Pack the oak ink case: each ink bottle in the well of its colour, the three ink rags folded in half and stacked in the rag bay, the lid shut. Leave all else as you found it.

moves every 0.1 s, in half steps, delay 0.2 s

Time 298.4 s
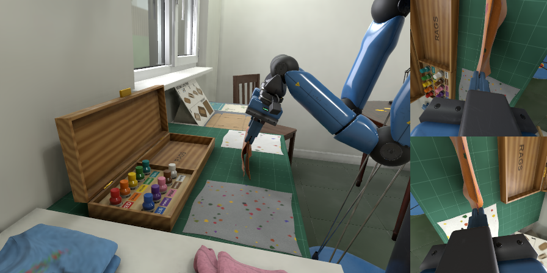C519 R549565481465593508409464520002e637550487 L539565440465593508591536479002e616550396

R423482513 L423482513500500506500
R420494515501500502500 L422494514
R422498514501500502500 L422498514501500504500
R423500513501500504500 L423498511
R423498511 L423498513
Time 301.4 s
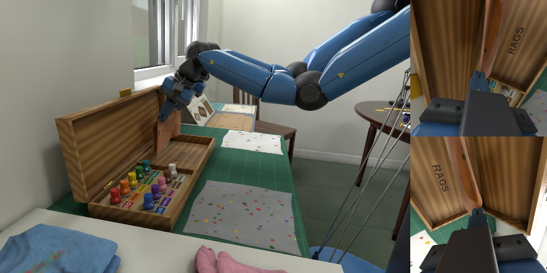C519 R480556493452587511415450519002e587520488 L471556451452587511585549481002e570522413

hold
hold
R496504501 L496504501
R491510504 L490510502
R484516504 L484516504
R480522504 L480520504
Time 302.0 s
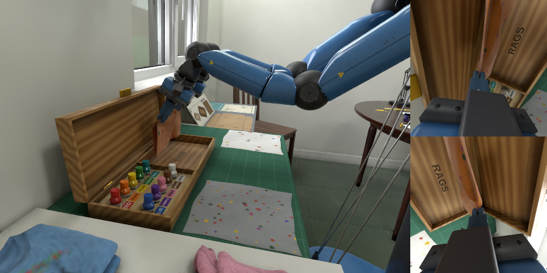C519 R479556493452587511415451519002e587520488 L470557452452587511585549481002e570522413

R478524504 L478524504
R478524504 L478526504
R488526503 L488526503
R502526499 L502526499
R518524497 L516524498
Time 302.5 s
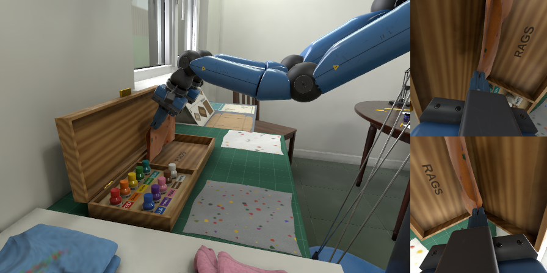C519 R474563495452587511415451519002e582514489 L465563453453587511585549481002e566517414

R528520495 L526520496
R529520493 L531520492
R528522493 L529520493
R528524493 L528524493
R526526494 L526526494
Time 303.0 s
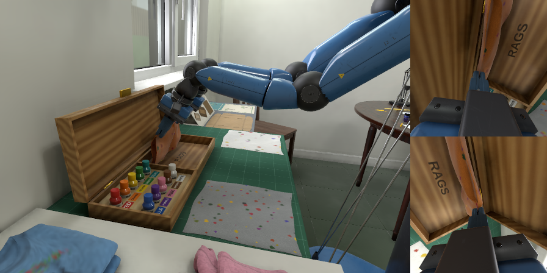C519 R479569493452587511415450519002e587520489 L470570452452587511585549481002e570522413

R526526496 L526526494
R525524497 L526524494
R526526494 L526526494
R526526494 L524526495
R524526495 L524526495
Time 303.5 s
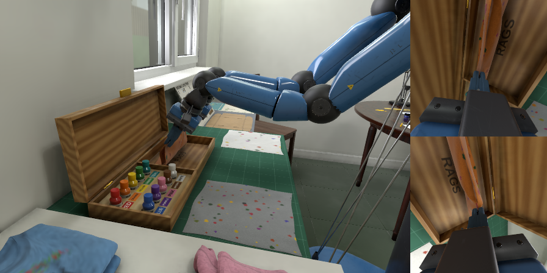C519 R486577492452587511415450519002e594527488 L477577450452587511585549481002e577529410

R524526495 L524526495
R526526494 L526526494
R526526494 L526524494
R524526495 L526526494
R524524495 L524526495
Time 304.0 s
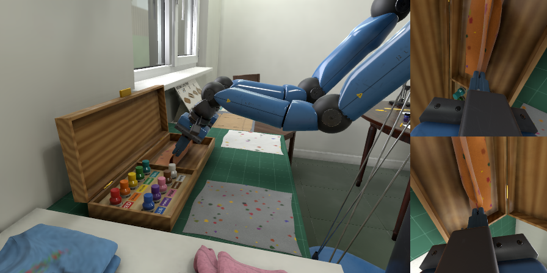C519 R493584490452587511415451519002e601533487 L484584448452587511585549481002e584535408

R522522496 L522524496
R520520496 L520520496
R516516498 L514514497
R512512497 L512512497
R508508499 L508508499
